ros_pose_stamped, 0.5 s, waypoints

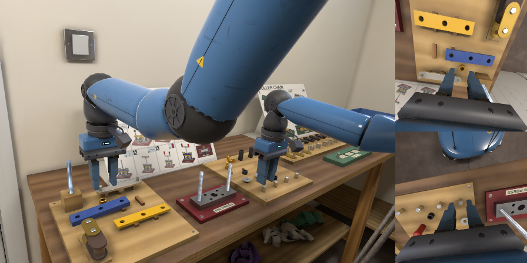R 415 -157 860, 0 0 -100, 0 100 0, 27. L 583 259 881, 0 0 -100, 1 100 0, 32. Base. Camera 2 450 1204, 74 -60 -30, -61 -79 7
right_pose: {position: {x: 0.4153, y: -0.1568, z: 0.8603}, orientation: {x: 0.000, y: 1.000, z: 0.001, w: 0.000}}
right_gripper: {position: 0.0273}
left_pose: {position: {x: 0.5830, y: 0.2591, z: 0.8814}, orientation: {x: 0.007, y: 1.000, z: -0.001, w: 0.001}}
left_gripper: {position: 0.0319}
base: {forward: 0.0000, left: 0.0000, turn_left: 0.000}

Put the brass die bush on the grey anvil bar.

right_pose: {position: {x: 0.4151, y: -0.1572, z: 0.8604}, orientation: {x: 0.000, y: 1.000, z: 0.002, w: 0.000}}
left_pose: {position: {x: 0.5860, y: 0.2619, z: 0.8402}, orientation: {x: -0.002, y: 1.000, z: 0.002, w: 0.002}}
base: {forward: -0.0002, left: 0.0000, turn_left: 0.000}
